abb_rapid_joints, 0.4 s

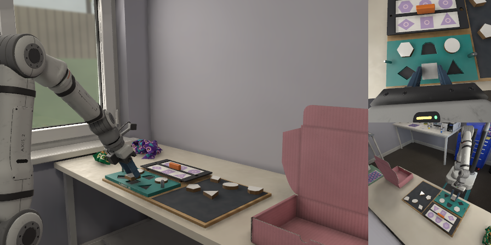R joints -19 5 124 -29 28 50, 530 110 56, 49 -7 -87, -13 -99 1, 40. Torso joints 226. Camera -224 -756 417, 76 63 -16, 64 -77 -1
MoveAbsJ [-19.3,4.7,123.9,-29.5,28.0,49.9], vmax, fine, tool0;
g_MoveTo 39.9;
Set_torso [225.7];

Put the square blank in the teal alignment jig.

MoveAbsJ [-18.9,5.6,125.1,-30.8,25.9,50.8], vmax, fine, tool0;
g_MoveTo 34.0;
